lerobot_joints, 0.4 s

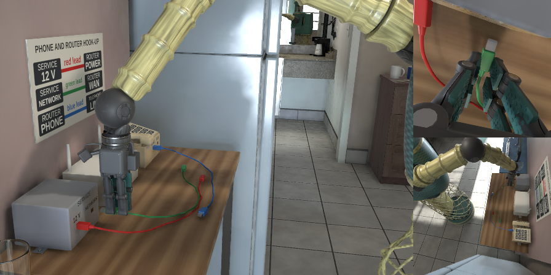R joints 115 5 25 83 -39 -42 50, 840 -72 62, 0 -1 -100, -21 -98 1, 15. Torso joints 672. Base. Camera 703 844 490, -7 -96 -28, -100 6 2
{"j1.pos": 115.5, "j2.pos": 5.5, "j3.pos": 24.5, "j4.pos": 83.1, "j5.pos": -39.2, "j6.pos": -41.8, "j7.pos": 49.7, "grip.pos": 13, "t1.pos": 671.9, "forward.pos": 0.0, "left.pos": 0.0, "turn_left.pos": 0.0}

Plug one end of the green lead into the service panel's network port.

{"j1.pos": 114.3, "j2.pos": 5.1, "j3.pos": 24.9, "j4.pos": 80.2, "j5.pos": -38.7, "j6.pos": -43.0, "j7.pos": 48.5, "grip.pos": 0, "t1.pos": 671.9, "forward.pos": 0.0, "left.pos": 0.0, "turn_left.pos": 0.0}
